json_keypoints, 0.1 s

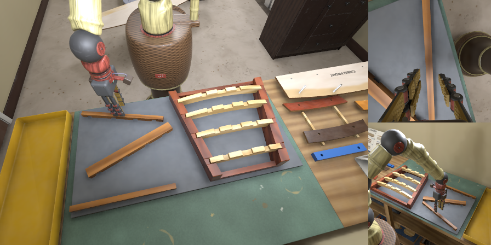R 518 -137 94, 0 0 -100, -99 11 0, 39. Base. Camera 942 99 684, -51 2 -86, 4 100 1
{"arm": {"points": [517.8, -137.0, 213.9, 546.8, -139.8, 93.8, 488.5, -133.4, 93.9]}, "base": [0.0, 0.0, 0.000]}

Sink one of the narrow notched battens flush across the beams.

{"arm": {"points": [518.8, -137.2, 187.2, 548.0, -139.9, 67.2, 489.7, -133.6, 67.2]}, "base": [0.0, 0.1, 0.000]}
